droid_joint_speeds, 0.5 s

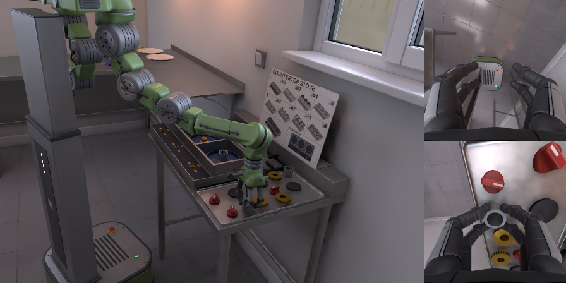R joints 71 26 34 31 143 112 3, 253 -714 37, -1 0 -100, 36 93 0, 15, tips 19 -15 145, 18 16 146, -18 15 145, -18 -15 146. L joints 88 -59 84 86 122 145 -142, 90 452 121, 0 0 -100, 100 6 0, 60, tips 18 38 147, 18 -38 146, -18 -38 146, -18 38 146. Torso joints 753. Base. Camera -521 -1318 728, 63 65 -43, 73 -68 5

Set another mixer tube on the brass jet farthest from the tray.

[-0.08, -0.29, 0.47, 0.13, -0.26, 0.46, -0.19, 1.00, 0.000, 0.000, 0.000, 0.000, 0.000, 0.000, 0.000, 0.000, 0.000, 0.000, 0.000, 0.000, 0.00, 0.01, 0.00, -0.01, 0.00, 0.00, 0.00, 0.52, 0.000, 0.000, 0.000, 0.000, 0.000, 0.000, 0.000, 0.000, 0.000, 0.000, 0.000, 0.000, 0.000, 0.000, 0.000, 0.000]
